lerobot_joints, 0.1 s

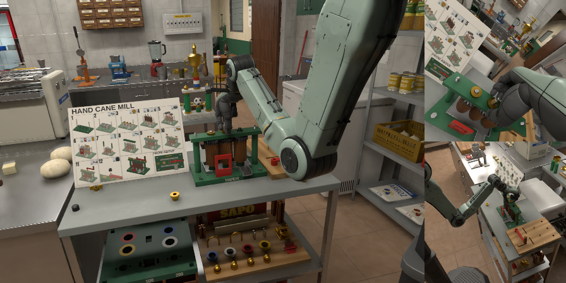R joints 17 9 114 -7 -87 10, 588 -166 158, 1 0 -100, 87 -49 1, 34, tips 19 29 148, 31 83 149, 7 83 149, -13 50 71. Torso joints 834. Camera -122 492 515, 71 -59 -39, -66 -75 -5
{"j1.pos": 17.5, "j2.pos": 9.3, "j3.pos": 114.3, "j4.pos": -7.1, "j5.pos": -86.8, "j6.pos": 9.6, "grip.pos": 30, "thumb_x.pos": 18.9, "thumb_y.pos": 29.2, "thumb_z.pos": 148.5, "index_x.pos": 30.9, "index_y.pos": 83.1, "index_z.pos": 149.3, "middle_x.pos": 7.3, "middle_y.pos": 82.5, "middle_z.pos": 149.3, "ring_x.pos": -13.3, "ring_y.pos": 50.5, "ring_z.pos": 70.5, "t1.pos": 834.2}

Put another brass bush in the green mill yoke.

{"j1.pos": 17.5, "j2.pos": 9.4, "j3.pos": 114.4, "j4.pos": -7.1, "j5.pos": -87.0, "j6.pos": 9.6, "grip.pos": 34, "thumb_x.pos": 19.0, "thumb_y.pos": 28.0, "thumb_z.pos": 148.5, "index_x.pos": 30.9, "index_y.pos": 86.1, "index_z.pos": 149.3, "middle_x.pos": 8.2, "middle_y.pos": 85.8, "middle_z.pos": 149.3, "ring_x.pos": -13.3, "ring_y.pos": 49.5, "ring_z.pos": 77.5, "t1.pos": 834.2}
